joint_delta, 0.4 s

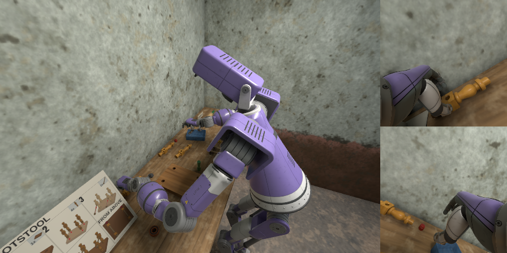R joints 39 64 -42 113 -10 -49 82, 542 -320 901, 49 -8 -87, 86 -14 50, 34, tips 15 13 124, 15 80 125, 6 44 74, -10 40 66. L joints 51 38 -41 79 11 -29 47, 633 250 809, 37 -8 -92, -93 -1 -38, 42, tips 15 -18 124, 24 -76 126, 7 -75 125, -10 -40 66. Torso joints 458. Base. Camera -20 666 1583, 41 -76 -50, -89 -45 -4

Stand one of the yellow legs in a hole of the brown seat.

R500500500500500500500501t500500500i500500500m499500500r500500499 L499475502453484530498499t500499501i500502500m500501501r500500500
